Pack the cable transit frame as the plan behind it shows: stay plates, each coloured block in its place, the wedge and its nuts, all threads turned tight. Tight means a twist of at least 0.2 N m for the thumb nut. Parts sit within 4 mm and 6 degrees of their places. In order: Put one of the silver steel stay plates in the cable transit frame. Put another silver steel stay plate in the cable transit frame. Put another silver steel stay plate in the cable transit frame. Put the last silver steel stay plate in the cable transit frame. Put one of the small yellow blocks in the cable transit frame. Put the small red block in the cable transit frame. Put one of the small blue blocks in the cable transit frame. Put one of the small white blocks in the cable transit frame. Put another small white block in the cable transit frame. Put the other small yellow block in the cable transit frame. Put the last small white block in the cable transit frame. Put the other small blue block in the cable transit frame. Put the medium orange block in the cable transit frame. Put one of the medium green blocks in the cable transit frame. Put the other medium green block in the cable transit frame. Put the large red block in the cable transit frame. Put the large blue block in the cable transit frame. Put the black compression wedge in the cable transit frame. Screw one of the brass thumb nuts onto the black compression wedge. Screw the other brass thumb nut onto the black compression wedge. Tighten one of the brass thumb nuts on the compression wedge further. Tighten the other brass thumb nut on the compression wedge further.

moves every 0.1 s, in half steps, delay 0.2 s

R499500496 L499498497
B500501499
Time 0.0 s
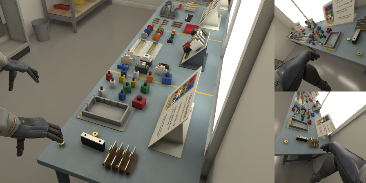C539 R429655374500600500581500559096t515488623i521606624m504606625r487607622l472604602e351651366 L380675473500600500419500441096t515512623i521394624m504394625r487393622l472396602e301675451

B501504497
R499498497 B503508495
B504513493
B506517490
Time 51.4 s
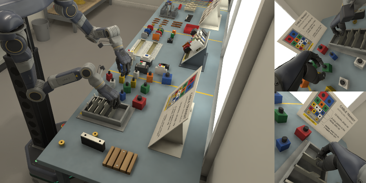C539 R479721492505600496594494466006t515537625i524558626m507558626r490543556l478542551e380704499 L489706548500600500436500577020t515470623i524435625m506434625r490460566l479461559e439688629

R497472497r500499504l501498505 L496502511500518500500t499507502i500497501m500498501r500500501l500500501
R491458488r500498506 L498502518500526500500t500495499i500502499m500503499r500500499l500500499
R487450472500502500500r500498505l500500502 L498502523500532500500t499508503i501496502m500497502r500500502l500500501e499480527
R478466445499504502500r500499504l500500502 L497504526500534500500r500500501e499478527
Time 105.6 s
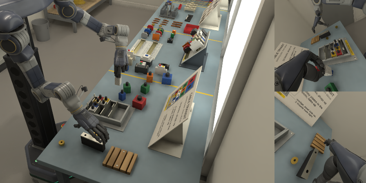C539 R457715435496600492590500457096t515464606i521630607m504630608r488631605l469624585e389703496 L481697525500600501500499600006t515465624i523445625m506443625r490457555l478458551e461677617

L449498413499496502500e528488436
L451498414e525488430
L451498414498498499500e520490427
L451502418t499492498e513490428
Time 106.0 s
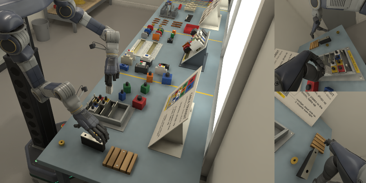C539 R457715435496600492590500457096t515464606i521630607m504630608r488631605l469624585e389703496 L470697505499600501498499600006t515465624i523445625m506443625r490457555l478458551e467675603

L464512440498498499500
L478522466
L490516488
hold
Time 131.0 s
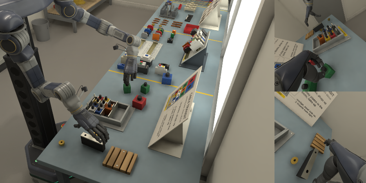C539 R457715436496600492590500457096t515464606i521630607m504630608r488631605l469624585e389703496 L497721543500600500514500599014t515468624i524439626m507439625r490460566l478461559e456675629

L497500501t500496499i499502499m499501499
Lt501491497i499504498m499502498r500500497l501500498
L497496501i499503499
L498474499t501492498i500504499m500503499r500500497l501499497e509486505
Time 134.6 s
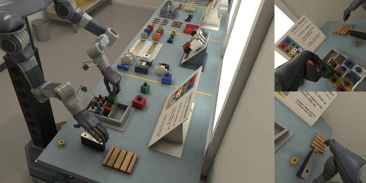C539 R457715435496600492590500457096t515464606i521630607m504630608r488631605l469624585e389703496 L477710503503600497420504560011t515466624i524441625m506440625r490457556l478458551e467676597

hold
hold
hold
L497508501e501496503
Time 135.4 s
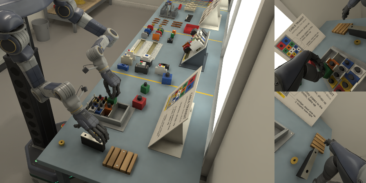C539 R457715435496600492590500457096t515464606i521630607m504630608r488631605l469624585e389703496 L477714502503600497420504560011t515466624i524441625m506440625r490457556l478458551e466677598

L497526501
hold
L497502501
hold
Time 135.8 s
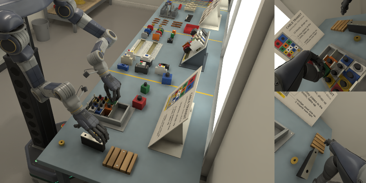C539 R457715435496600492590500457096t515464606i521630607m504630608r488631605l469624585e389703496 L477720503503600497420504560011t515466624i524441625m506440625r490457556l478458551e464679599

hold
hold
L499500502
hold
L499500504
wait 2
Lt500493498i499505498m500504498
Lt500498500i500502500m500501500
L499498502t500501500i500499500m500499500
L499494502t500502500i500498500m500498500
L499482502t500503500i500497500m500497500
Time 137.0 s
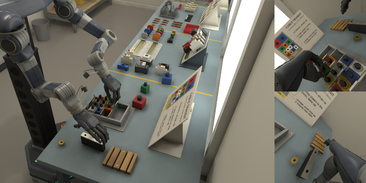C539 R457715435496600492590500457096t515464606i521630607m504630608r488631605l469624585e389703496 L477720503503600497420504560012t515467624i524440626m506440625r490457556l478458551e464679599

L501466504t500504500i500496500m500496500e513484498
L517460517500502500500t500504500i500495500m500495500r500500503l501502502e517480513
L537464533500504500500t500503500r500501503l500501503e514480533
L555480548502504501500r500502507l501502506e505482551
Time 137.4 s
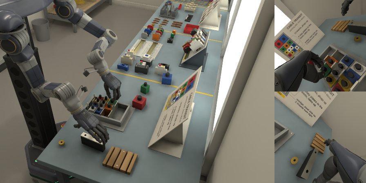C539 R457715435496600492590500457096t515464606i521630607m504630608r488631605l469624585e389703496 L478715504503600497420504560019t515470624i524436626m506436625r490457556l478458551e466676600

L568492559502506501500r500501504e498482563
L572498565502506501500l500500502e495482566
L572500565501506503500r500500502l500500502e493482561
L573500563499506502500e493480555
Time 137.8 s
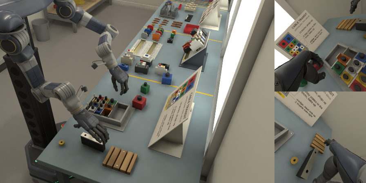C539 R457715435496600492590500457096t515464606i521630607m504630608r488631605l469624585e389703496 L491712515502600498422503563024t515472624i524433626m506433625r490459562l479461557e467673613

L571498562500506500500r500500502
L571498562502506501500r500500502l501500501
L573498563502506501500
L573498563502506501500l500500501
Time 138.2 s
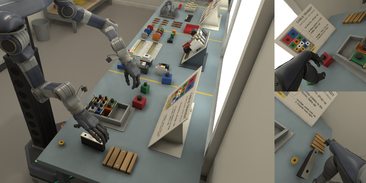C539 R457715435496600492590500457096t515464606i521630607m504630608r488631605l469624585e389703496 L507712529501600499425502567025t515473624i524433626m506433625r490459564l478461558e465668623

L568500559502506501500r500501501e501476522
L550508544500504500500e502484513
L530516528
L512512513
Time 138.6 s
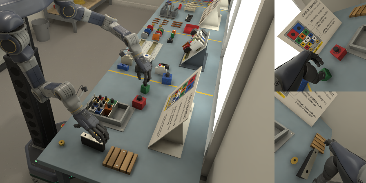C539 R457715435496600492590500457096t515464606i521630607m504630608r488631605l469624585e389703496 L523712542500600500428500570025t515473624i524433626m506433625r490460566l478461559e465664628

hold
hold
hold
hold
L496500499
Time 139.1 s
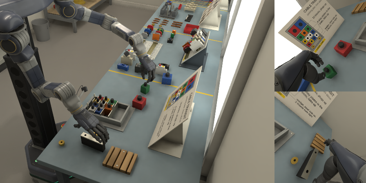C539 R457715435496600492590500457096t515464606i521630607m504630608r488631605l469624585e389703496 L525714544500600500428500570025t515473624i524433626m506433625r490460566l478461560e464664629

L497498497
L497498497500502500500
hold
L497498501
hold
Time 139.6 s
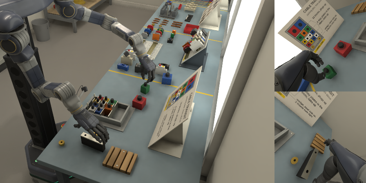C539 R457715435496600492590500457096t515464606i521630607m504630608r488631605l469624585e389703496 L525714544500600500429500571025t515473624i524433626m506433625r490460566l478461560e464664628

L497506501t500495500i500506500m500505500
L496522501
L494532500t500495500i500507500m500505500
L496532501t500496500i500507500m500505500
L497524501t500496500i500507500m500505500
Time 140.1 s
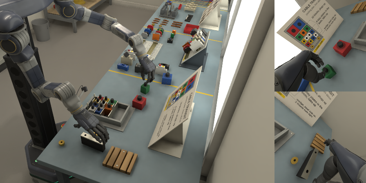C539 R457715436496600492590500457096t515464606i521630607m504630608r488631605l469624585e389703496 L525718544500600500429500571015t515468624i524439626m506438625r490460566l478461560e463667628

Lt501499499i499503499m500501499
Lt501494498i499503498m500501499r500500499l501500499
Lt502489496i498504497m500503498r500500497l501500497
L497500501
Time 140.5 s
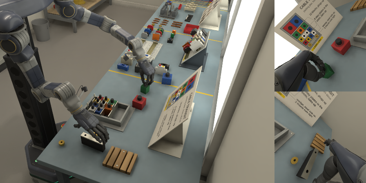C539 R457715435496600492590500457096t515464606i521630607m504630608r488631605l469624585e389703496 L525721544500600499429500571012t515468625i524442626m506440625r490460566l478461559e462668628

Li499505498r500500497l501500497
L498496499t501491498r500500497l500500498
L498476499m500504499l500500498
L498450499r500500497l500500498e513474505
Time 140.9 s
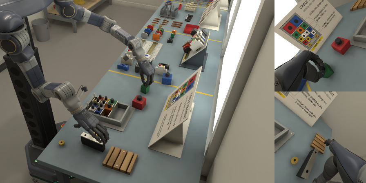C539 R457715436496600492590500457096t515464606i521630607m504630608r488631605l469624585e389703496 L525722544500600500429500571010t515466624i524441625m506440625r491460562l479461556e462668628

L495422496500498500500e519462507
L487406489r500500497l500499498e522458504
L470412470500496500500e524464492
L453432449500494500500e527472478
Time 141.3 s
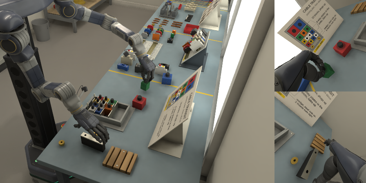C539 R457715436496600492590500457096t515464606i521630607m504630608r488631605l469624585e389703496 L524709543500600500428500570011t515466624i524442625m507440625r491460559l479461554e466661629

L439460433500492500500m499505498r499499499l500499498e528486463
L434482425500490500500e526498452
L430496423500490500500e524504441
L428500423500490500500m500504498r500498499l500499499e524504434
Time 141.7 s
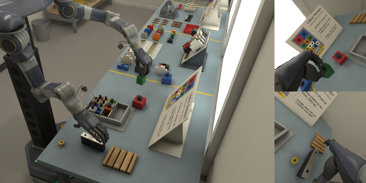C539 R457715436496600492590500457096t515464606i521630607m504630608r488631605l469624585e389703496 L514697532500600500425500566010t515466624i524442625m506440625r490460557l478459552e471658622

L428500423500490500500
L428498423500490500500
L428498423500490500500
L428498423500490500500e512496409
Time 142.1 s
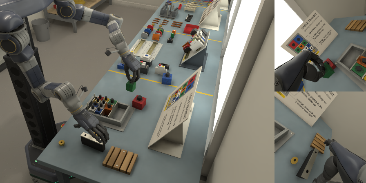C539 R457715435496600492590500457096t515464606i521630607m504630608r488631605l469624585e389703496 L499697515500600500420500560010t515466624i524442625m506440625r490458556l478458551e476659607

L430498423500488500500e507492405
L429498425500488500500e500496402
L429498425500490500500e491496401
L434500429498492499500e483496407
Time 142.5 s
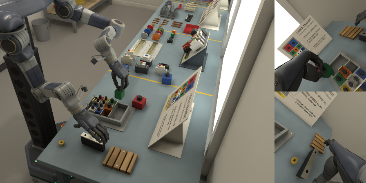C539 R457715435496600492590500457096t515464606i521630607m504630608r488631605l469624585e389703496 L483697497500600500415500553010t515466624i524442625m506440625r490458556l478458551e477659585

L451512448498494499500e482502434
L469522469500496500500e485508460
L487516489e492506482
L496504499
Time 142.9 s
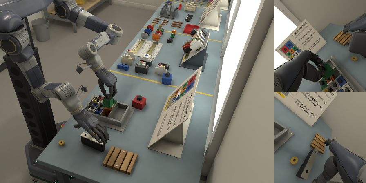C539 R457715435496600492590500457096t515464606i521630607m504630608r488631605l469624585e389703496 L470700483500600500412500548010t515466624i524442625m506440625r490458556l478458551e474659570

hold
hold
hold
hold
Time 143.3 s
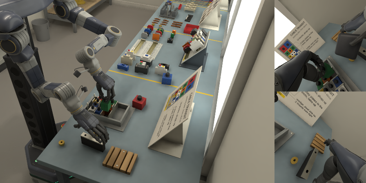C539 R457715435496600492590500457096t515464606i521630607m504630608r488631605l469624585e389703496 L470701483500600500412500548010t515466624i524442625m506440625r490458556l478458551e473659569

L499498504
L501498504
hold
hold
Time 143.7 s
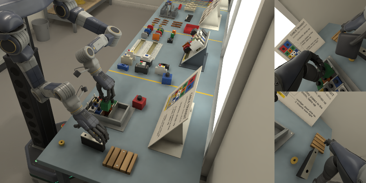C539 R457715435496600492590500457096t515464606i521630607m504630608r488631605l469624585e389703496 L470701483500600500412500548010t515466624i524442625m506440625r490458556l478458551e473659570

hold
L496512505500504500500
L493528506503506499500
L494534504503506499500
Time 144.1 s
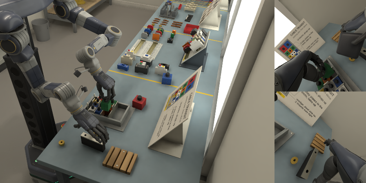C539 R457715435496600492590500457096t515464606i521630607m504630608r488631605l469624585e389703496 L470702483500600500413500549010t515466624i524442625m506440625r490458556l478458551e473660570

L497534503501502498500
L500528506
L503518510t500491497r500499499
L501508509
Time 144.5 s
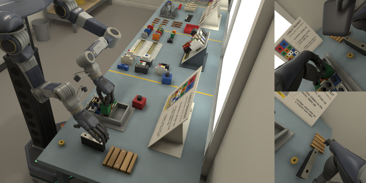C539 R457715435496600492590500457096t515464606i521630607m504630608r488631605l469624585e389703496 L470709484501600501414500551010t515466624i524442625m506440625r490458556l478458551e472663572

hold
hold
hold
L499508502e502498501
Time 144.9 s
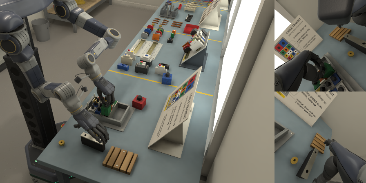C539 R457715435496600492590500457096t515464606i521630607m504630608r488631605l469624585e389703496 L470711485501600501414501551010t515466624i524442625m506440625r490457556l478458550e472664573

L499520502e499502502
L500528500e496508501
L496534499
L496532501
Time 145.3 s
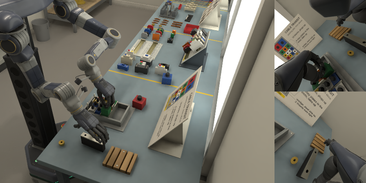C539 R457715435496600492590500457096t515464606i521630607m504630608r488631605l469624585e389703496 L470715484501600501414501551010t515466624i524442625m506440625r490457556l478458550e471665573

L497524501
L499512502
hold
hold
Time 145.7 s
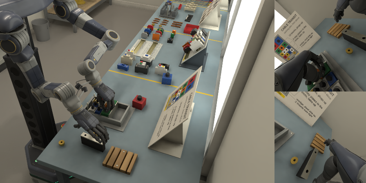C539 R457715435496600492590500457096t515464606i521630607m504630608r488631605l469624585e389703496 L470720484501600501414501551010t515466624i524442625m506440625r490457556l478458550e470667573

Lt500495499i499503499m500502499
L499498502t500501500i500501500m500501500
Lt500502500i500498500m500498500
L499494502t500503500i500497500m500497500
L499480502t500503500i500496500m500496500
L502466505t500507500i500491500m500492500r500501502l500501501
L518462515t500507500i500491500m500493500r500502506l501502505
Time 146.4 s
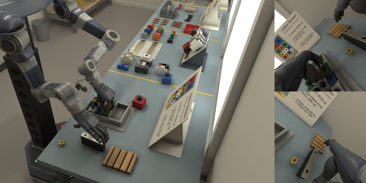C539 R457715435496600492590500457096t515464606i521630607m504630608r488631605l469624585e389703496 L470718484501600501414501551017t514469624i524439625m506437625r490457556l478458550e470667573

L541466528r500501504l500502504e520480533
L562478540i499497500m500498500r500503504l501502506e521484552
L576492549499500502500t501501500r500501505e515492563
L581498553l501500504e510496565
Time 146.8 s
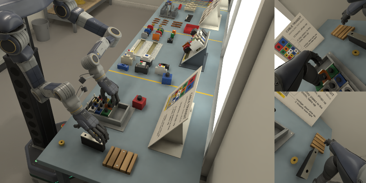C539 R457715435496600492590500457096t515464606i521630607m504630608r488631605l469624585e389703496 L479712489501600501414501551031t514476624i524430625m506430625r490459561l478461555e474663580

L583498554r500499503l500500502e509494563
L581500553r500500502e507492558
L581500553498498499500l500500501e502492552
L581498551
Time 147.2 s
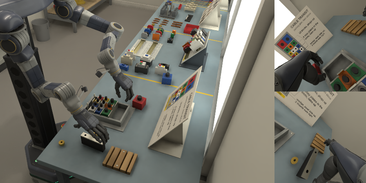C539 R457715435496600492590500457096t515464606i521630607m504630608r488631605l469624585e389703496 L499712502500600501414500551032t515476624i524429625m506430625r490460566l479461559e476662593

L576500549
L556508538
L536516524
L516512510
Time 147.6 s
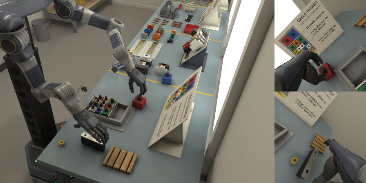C539 R457715435496600492590500457096t515464606i521630607m504630608r488631605l469624585e389703496 L514713511500600500413500550032t515476624i524429625m506430625r490460566l479461560e475661602

hold
hold
hold
hold
hold
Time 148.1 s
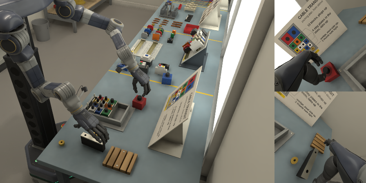C539 R457715435496600492590500457096t515464606i521630607m504630608r488631605l469624585e389703496 L515714512500600500413500550032t515476624i524429625m506430625r490460566l479461560e475662603

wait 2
L496516501t500496500i500505500m500505500
L493532502
L495534502t500496500i500505500m500505500e497510497
L497526501t500496500i500505500m500505500
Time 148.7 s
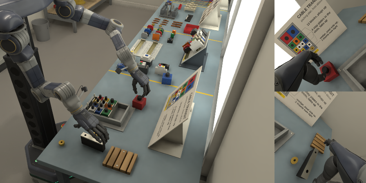C539 R457715435496600492590500457096t515464606i521630607m504630608r488631605l469624585e389703496 L515718512500600500413500550026t515474624i524433625m506434625r490460566l479461560e474664603

L497516501i500501500m500499500
L497506501499500502500t500501500i500501500m501500500
L497500501t500496499i500503499m500502499r500500499l500500499
Lt501491497i499506498m500506498r500500497l500500497
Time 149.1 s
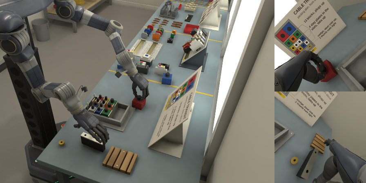C539 R457715435496600492590500457096t515464606i521630607m504630608r488631605l469624585e389703496 L515722512500600500413500550022t515472624i524435626m506435625r490460566l479461560e474665603

L498494499t501488497i499507498m500506498l501500497
L498478499r500500497
L498456499t501488497m500505498r500500497l501499497
L497432501
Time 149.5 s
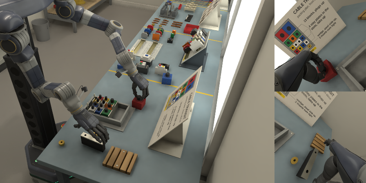C539 R457715435496600492590500457096t515464606i521630607m504630608r488631605l469624585e389703496 L514720512499600500413499550019t515471624i524436625m507437625r491460563l479461557e474664603

L492414497500498500500t501489497m499506498r500500497e518460498
L476412485500496500500r500500497l500500498e521456484
L457424472500494500500
L440452459500492500500r499499498l500500498
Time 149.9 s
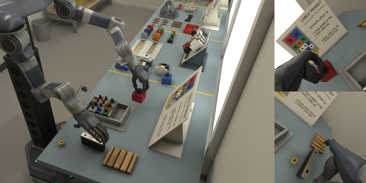C539 R457715435496600492590500457096t515464606i521630607m504630608r488631605l469624585e389703496 L513704510500600499413500549019t515470624i524436625m506437625r491460560l479460554e477657602

L429474450500490500500
L424488447500490500500e503496435
L427498450500490500500i499507498r500499499l500499499e499496434
L447512466500492500500
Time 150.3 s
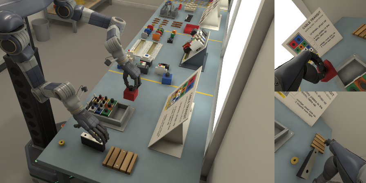C539 R457715435496600492590500457096t515464606i521630607m504630608r488631605l469624585e389703496 L498697500500600499409500542019t515470624i524436625m506437625r490460558l479460552e479655590

L468522482
L487516495t500489497r500499499l500499499
hold
hold
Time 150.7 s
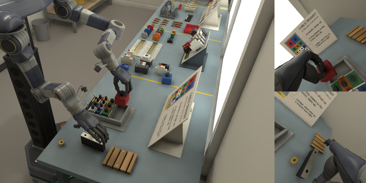C539 R457715435496600492590500457096t515464606i521630607m504630608r488631605l469624585e389703496 L490701494499600500408500539019t515471624i524436625m506437625r490459557l478459551e478657584

Lr500499499
hold
L500496500500498500500
L497498501500500500500
